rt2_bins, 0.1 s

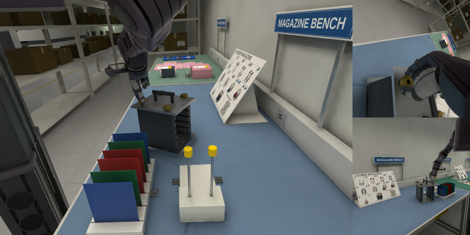R 278 -61 192, 18 -4 -98, 16 99 -1, 19, tips 13 23 104, 20 55 105, 6 54 105, -8 36 47, -18 35 42. Base. Camera 78 -677 415, 43 80 -43, 87 -49 -6

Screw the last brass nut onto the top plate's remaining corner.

0 128 128 126 128 128 128 241 128 128 128 128 128 128 128 128 128 128 128 128 128 128 128 128 128 128
